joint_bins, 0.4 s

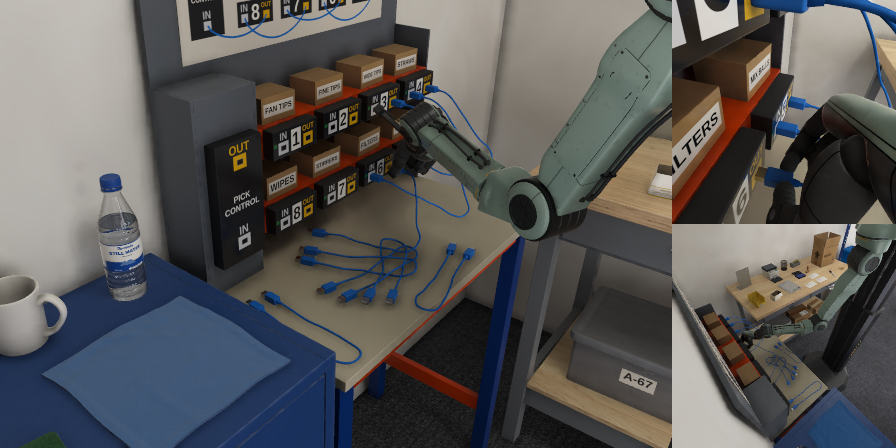R joints 15 18 83 -30 -63 84, 710 -244 95, 50 2 -87, 10 -99 3, 3, tips 21 40 128, 24 69 132, 8 55 75, -14 52 67. Torso joints 735. Base. Camera -176 830 714, 63 -61 -48, -69 -72 2

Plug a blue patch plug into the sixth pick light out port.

127 129 126 127 127 132 0 129 135 124 130 122 124 128 128 128 128 128 128 128 128 128 128
